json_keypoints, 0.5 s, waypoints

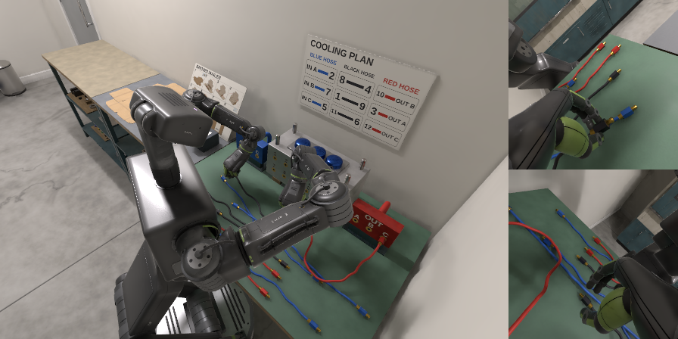R 409 -61 125, 11 -3 -99, -83 -55 -8, 31, tips 15 24 124, 24 69 125, 6 70 125, -10 40 66, -21 39 60. L 304 266 80, 6 8 -100, 99 12 6, 10, tips 16 -33 124, 24 -60 125, 7 -56 124, -10 -42 56, -22 -42 51. Base. Camera -1 -513 922, 33 63 -70, 90 -45 2
{"right": {"points": [395.4, -57.1, 244.4, 430.1, -47.0, 127.2, 388.1, -75.0, 123.3], "thumb": [15.1, 23.6, 124.0], "index": [23.9, 68.9, 125.2], "middle": [6.3, 69.6, 125.0], "ring": [-10.2, 40.1, 65.9], "little": [-21.0, 38.8, 59.5]}, "left": {"points": [297.1, 257.4, 199.5, 318.4, 268.1, 81.0, 289.1, 264.7, 79.1], "thumb": [15.7, -33.5, 123.8], "index": [24.2, -59.6, 125.3], "middle": [7.0, -56.4, 124.4], "ring": [-10.0, -42.3, 55.9], "little": [-22.0, -42.2, 50.9]}, "base": [0.0, 0.0, 0.000]}

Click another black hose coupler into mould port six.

{"right": {"points": [372.5, -6.3, 184.8, 406.7, -1.5, 67.1, 359.7, -20.6, 63.7], "thumb": [15.0, 23.7, 124.0], "index": [23.8, 69.6, 125.4], "middle": [6.3, 69.6, 125.2], "ring": [-10.2, 40.0, 66.0], "little": [-21.3, 38.9, 58.9]}, "left": {"points": [291.2, 297.4, 162.9, 307.7, 307.6, 44.0, 287.8, 305.5, 42.8], "thumb": [18.6, -61.3, 112.4], "index": [21.1, -44.1, 119.3], "middle": [5.5, -43.7, 118.1], "ring": [-10.5, -41.8, 56.5], "little": [-21.7, -42.2, 50.8]}}
